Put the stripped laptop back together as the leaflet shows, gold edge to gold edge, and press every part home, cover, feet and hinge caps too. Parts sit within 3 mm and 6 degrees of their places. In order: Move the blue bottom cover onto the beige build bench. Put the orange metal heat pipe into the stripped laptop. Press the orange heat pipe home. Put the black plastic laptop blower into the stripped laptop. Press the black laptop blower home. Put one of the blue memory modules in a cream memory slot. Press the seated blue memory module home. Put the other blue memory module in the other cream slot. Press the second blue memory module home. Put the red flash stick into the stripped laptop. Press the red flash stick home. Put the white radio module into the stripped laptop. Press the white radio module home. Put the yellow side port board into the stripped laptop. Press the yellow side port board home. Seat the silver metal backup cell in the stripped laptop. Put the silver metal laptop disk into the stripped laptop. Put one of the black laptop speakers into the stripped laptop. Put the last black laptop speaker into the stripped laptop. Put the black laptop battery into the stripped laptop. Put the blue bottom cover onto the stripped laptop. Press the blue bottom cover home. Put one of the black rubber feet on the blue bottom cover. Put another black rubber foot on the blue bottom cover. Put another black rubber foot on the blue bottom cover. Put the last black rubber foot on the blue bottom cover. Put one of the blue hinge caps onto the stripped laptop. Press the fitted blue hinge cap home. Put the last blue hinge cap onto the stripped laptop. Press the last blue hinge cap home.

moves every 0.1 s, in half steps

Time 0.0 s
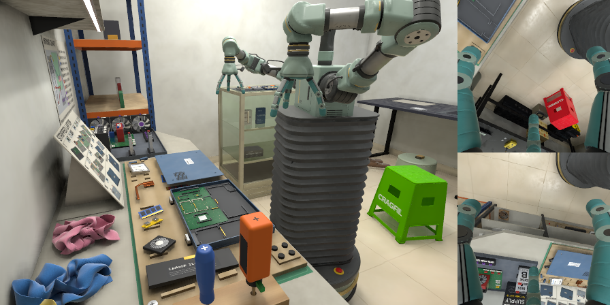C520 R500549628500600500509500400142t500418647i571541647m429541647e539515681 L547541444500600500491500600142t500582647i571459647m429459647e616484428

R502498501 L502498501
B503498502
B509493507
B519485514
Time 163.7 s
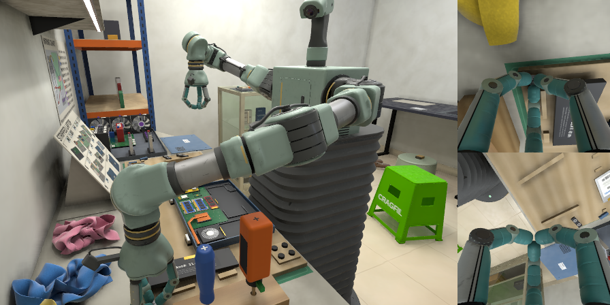C520 R468553512500600500420500560005t500490633i509505633m491506633e478503580 L461615343500600500427500568006t500509645i510494646m489494646e528537357

hold
L504484501
L505462506
L505436524500506500500
L508424550500512500500
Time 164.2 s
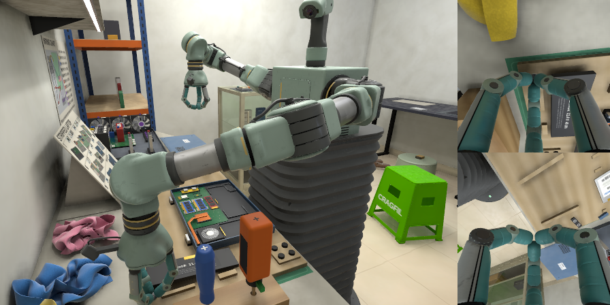C520 R467553511501600500420500560005t500490633i509505633m491506633e478503580 L461609345500600500428500570005t500509645i510495646m490495646e529534356

L513442585500524500500
L514468608500534500500
L516490623500540500500
L512496629500544500500
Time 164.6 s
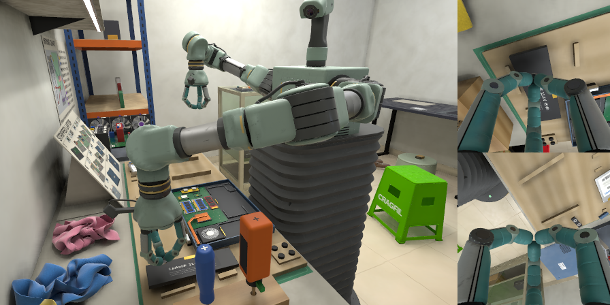C520 R468553512500600500420500560005t500490633i509505633m491506633e479503580 L463603363500600499443501582005t500509645i510495646m490495646e531527354

L514496631502544501500
L514496631502544499500
L514496629502542501500
L514496629500542500500
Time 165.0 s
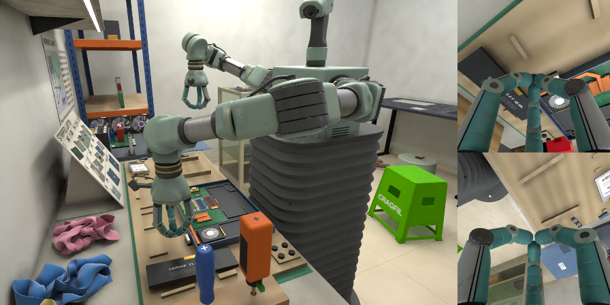C520 R468553512500600500420500560005t500490633i509505633m491506633e478503580 L465603385500600500466500594006t500509646i510495646m490495646e528525357

L514498629500542500500
L514498629500544500500
L514498629502544499500
L514498629502544499500
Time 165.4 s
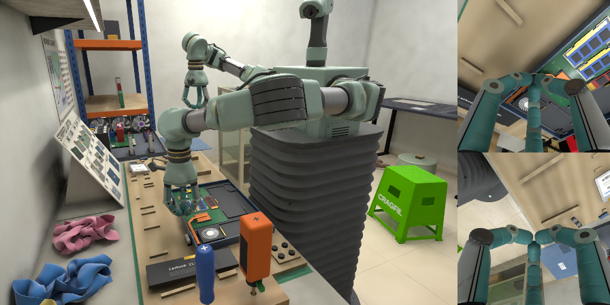C520 R468553512500600500420500560005t500490633i509505633m491506633e478503580 L467603405500600499488501599006t500510646i510495646m490495646e521524364

L517498628502544501500
L517498628500544500500
L517496628500542500500
L515498627502542501500
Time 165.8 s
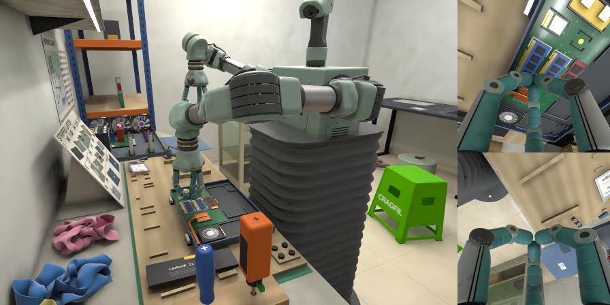C520 R468553512500600500420500560005t500490633i509505633m491506633e478503580 L469603427500600499514501599006t500510646i510495646m490495646e512523376

L514502623502540501500
L512512614502538501500
L509524582502526501500
L507536548
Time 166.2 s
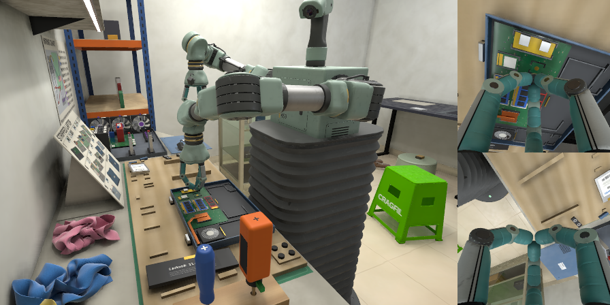C520 R468553512500600500420500560005t500490633i509505633m491506633e478503580 L471606448500600500537500593006t500510646i510495646m490495646e505524389

L506530516
L505516504500500500500
hold
hold
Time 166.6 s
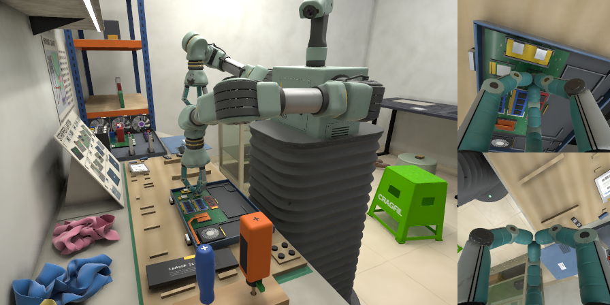C520 R468553511500600500420500560005t500490633i509505633m491506633e478503580 L471609449500600500537500593006t500510646i510495646m490495646e504527391

hold
hold
hold
L501496496
hold
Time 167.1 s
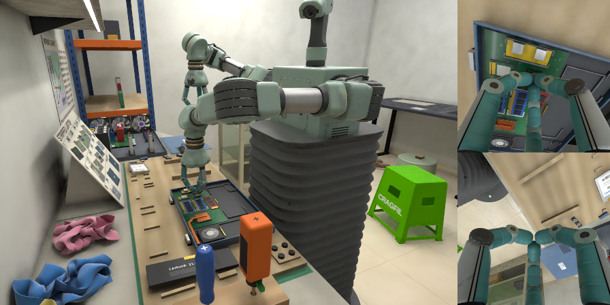C520 R468553512500600500420500560005t500490633i509505633m491506633e478503580 L471609449500600500537500593006t500510646i510495646m490495646e504527391

hold
L502498499
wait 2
L502500499
L505504497
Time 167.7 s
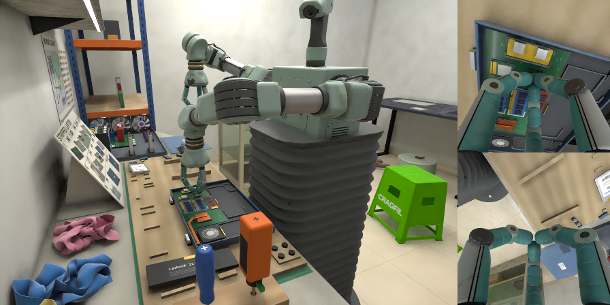C520 R468553512500600500420500560005t500490633i509505633m491506633e478503580 L471609449500600500537500593006t500510646i510495646m490495646e504527391

L505506497499502502500
L505508497
L504508499
L502506499
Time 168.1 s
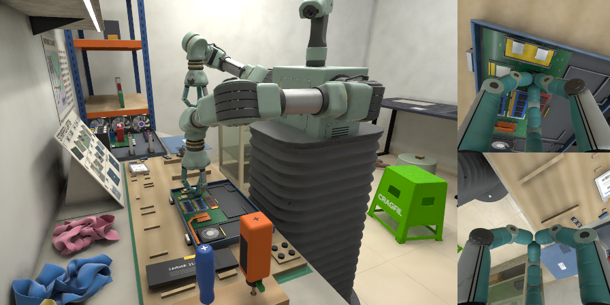C520 R468553512500600500420500560005t500490633i509505633m491506633e478503580 L472611449500600500538500592006t500509646i510495646m490495646e504528391

L502504499
L502504499
hold
L504506499
L502498499
hold
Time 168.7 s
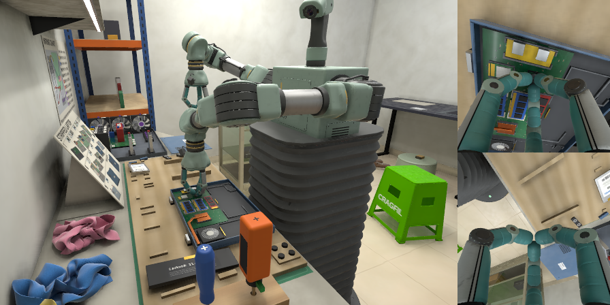C520 R468553512500600500420500560005t500490633i509505633m491506633e478503580 L471612448499600500538501592006t500509646i510495646m490495646e504528391

hold
L504498501
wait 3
Lt500499499i497502498m503502498
Lt500503501i501499500m499499500
Lt500506501i503498500m497498500
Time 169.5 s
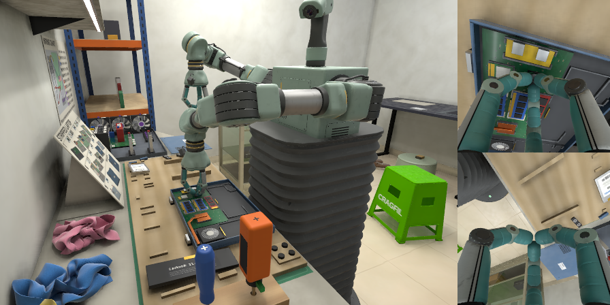C520 R468553512500600500420500560005t500490633i509505633m491506633e478503580 L471612449500600500538501592006t500510645i510494646m490494646e504528391

Lt500506501i504498501m496498501
Lt500505501
Lt500504501
L502494499
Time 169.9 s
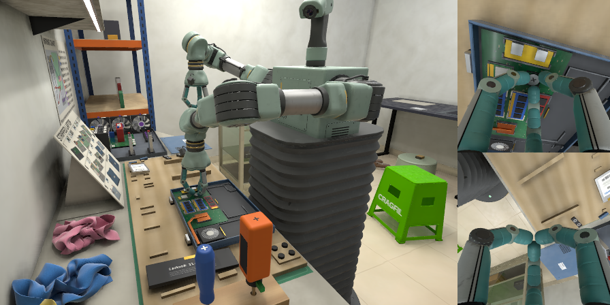C520 R468553512500600500420500560005t500490633i509505633m491506633e478503580 L472611449500600500538500592015t500516647i513493646m487493646e504528391

L502490499t500501500
L502484499t500499500
L502480499
L502484499
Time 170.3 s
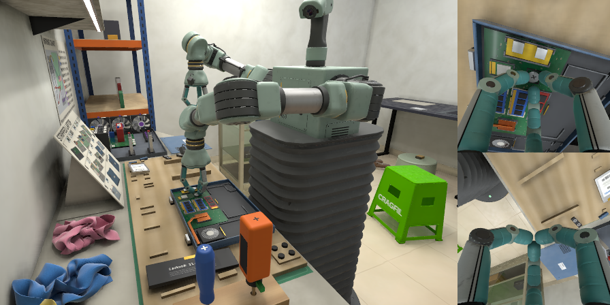C520 R468553512500600500420500560005t500490633i509505633m491506633e478503580 L472609449500600500538500592016t500516647i514492647m486492647e504527391

hold
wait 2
Rt500499500
Rt500491506i507504506m492504506
Rt500470516i526515516m473515516
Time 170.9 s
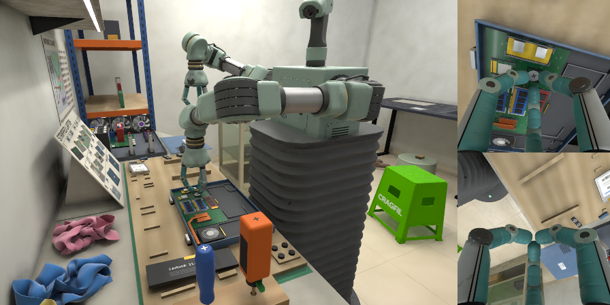C520 R468553512500600500420500560006t500489633i509505633m491506633e478503580 L472609449500600500538500592016t500516647i514492647m486492647e504526391

Rt500449515i548528515m452527515
Rt500447507i549528507m452527507
Rt500459498i537521498m464521498
hold
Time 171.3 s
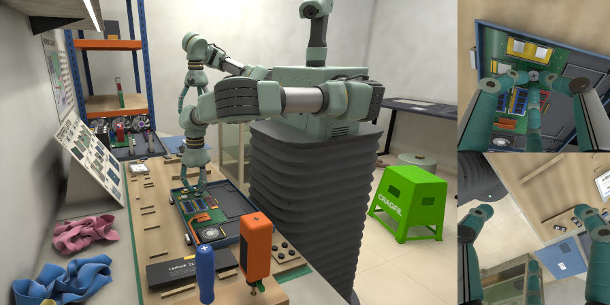C520 R468553512500600500420500560130t500427649i563537649m437536649e478503580 L472609449500600500538500592016t500516647i514492647m486492647e504526391

hold
hold
R492506500500510500500t500505500i497498499m503498499 L502474499
R479514500498522499500t500513499i490494499m510494499 L505448497
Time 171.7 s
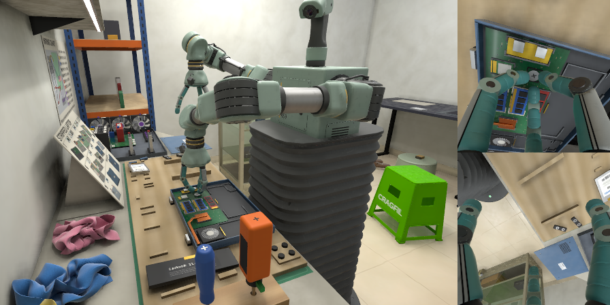C520 R467553512500600500420500561142t500420647i570540647m431540647e478503580 L472608449500600500538500592016t500516647i514492647m486492647e504526391

R460526501498540501500t500512499 L512416487
R448534501498552501500t500509499i491495499m509495499 L522400473
R437542500498560501500t500506500i490494500m510494500 L537396452
R434546499496564501500t500505500i489494500m510494500 L553406434
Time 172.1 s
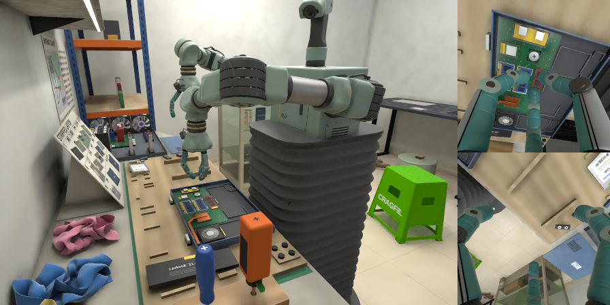C520 R460558512500600499436501577118t500433646i558533646m442534647e477507580 L473595446499600500538500592016t500516647i514492647m486492647e508515386

R431548501495568503500t500505500i490495500m509494500 L565422419
R429548500495568503500t500506500i495498500m504498500 L572434411
R429548502495568503500t500507500i497498500m503498500 L576442405
R429548502496568501500t500500501i495497500m505497500 L576446404
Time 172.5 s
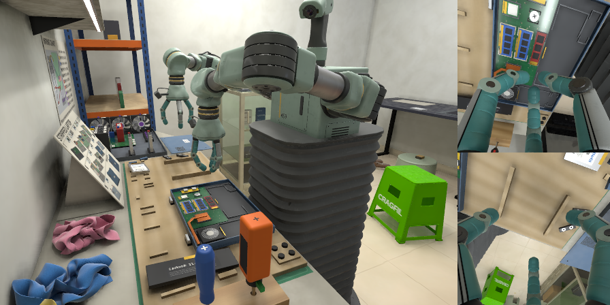C520 R446568512499600496476504597097t500442647i548528646m452528647e474513579 L485581430499600500538500592016t500516647i514492647m486492647e520506371

R429548502496568501500t500511500i479488497m522488497 L576446404
R429548500497568503500t500503500i501500500m500501500 L576446405
R429548500497568503500t500502499m494503500 L576446404
R431546501495570503500i510506501 L578446404
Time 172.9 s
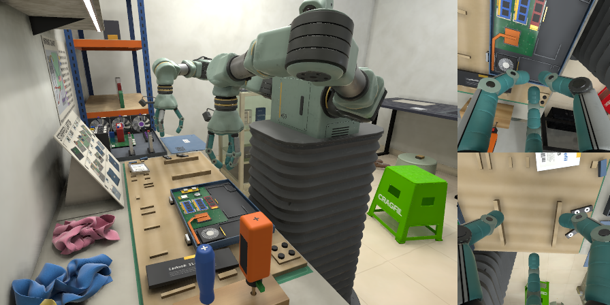C520 R433577512497600495517506598085t500446647i543525646m458525647e471518576 L498572414499600500538500592016t500516647i514492647m486492647e538500357

R429546502495570503500 L578446404
R429546502495568503500 L578446406
R429548502496568501500m499501500 L576446405
R429548500496568501500 L576446405
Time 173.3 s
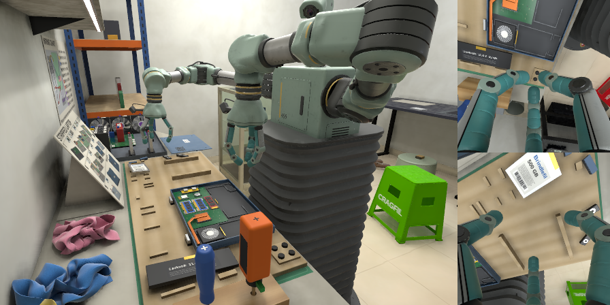C520 R420585513494600494555508583092t500446646i546527647m453527646e467523572 L511563397499600500538500592016t500516647i514492647m486492647e559498346

R433546501498564501500 L573446407
R441540502497558503500e476520460 L572448413
R452532500497546503500 L559458428
R465522500497536503500 L545468445
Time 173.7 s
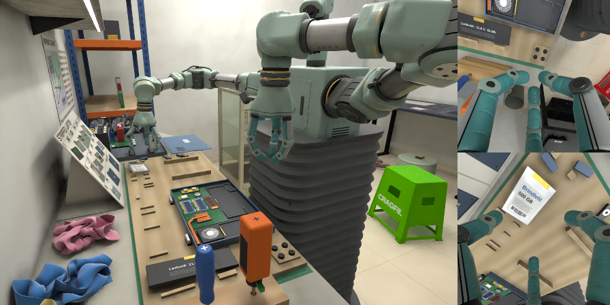C520 R410592513492600495579509561092t500446646i546527647m453527646e464527566 L521555384499600500538500592016t500516647i514492647m486492647e580499341

R480512503 L526480468
R491504502 L513488485499500498500
R499500502500502500500
L502498501
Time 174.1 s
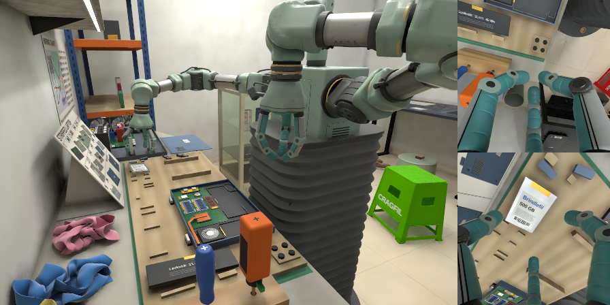C520 R406595513491599495585511551092t500446646i546527647m453527646e463528564 L526552378500600500538500592016t500516647i514492647m486492647e585499340

hold
hold
hold
L501498502
R504496499
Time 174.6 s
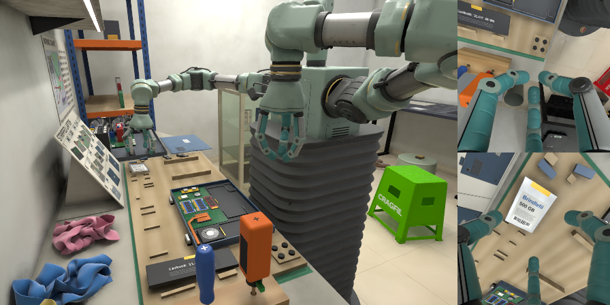C520 R407595513491599495585510551092t500446646i546527647m453527646e463528564 L526552378500600500538500592016t500516647i514492647m486492647e585499340

hold
hold
R502496501
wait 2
R500514500
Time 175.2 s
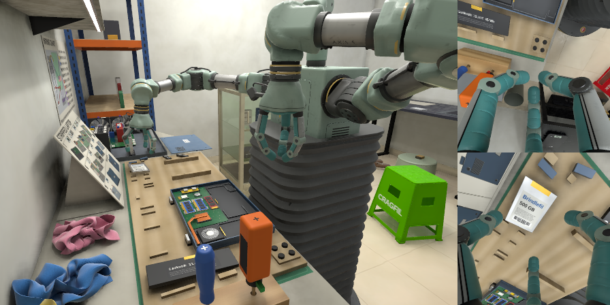C520 R407595513491599495585510551092t500446646i546527647m453527646e463528564 L526552378500600500538500592016t500516647i514492647m486492647e585499340

R499534502499500502500
R497558503499500504500
R494568505
R495566503499502504500
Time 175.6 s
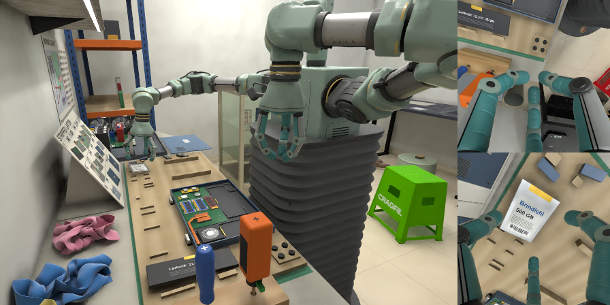C520 R406604513489599495585512551092t500446646i546527647m453527646e463532564 L526552378500600500538500592016t500516647i514492647m486492647e585499340

R496556501
R498542499
R500530500
R500516500
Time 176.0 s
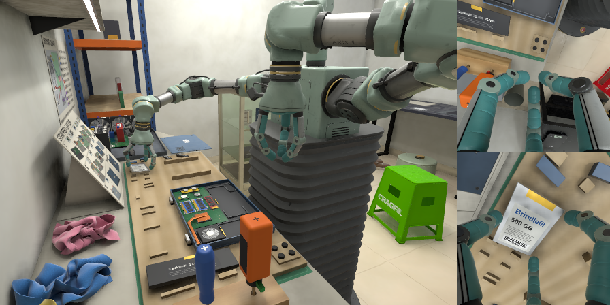C520 R405611513489599495586512550092t500446646i546527647m453527646e462537563 L526552378500600500538500592016t500516647i514492647m486492647e585499340

hold
hold
hold
Rt500505500i496498500m504498500
Rt500512500i490494500m511494500
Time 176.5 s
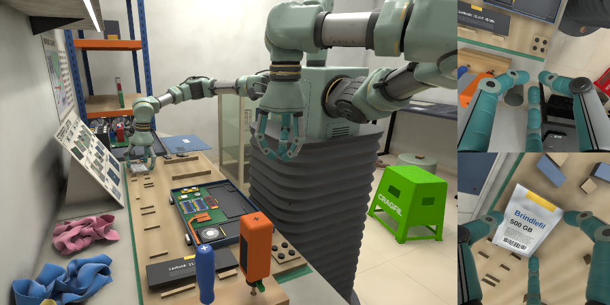C520 R405613513489599495586513550087t500449646i544526647m455526646e462538563 L526552378500600500538500592016t500516647i514492647m486492647e585499340

Rt500512500i490494500m511494500
Rt500512500i490494500m510494500
R502502501t500499500i490493500m499499500
R502504501t500503499i498497499m502497499
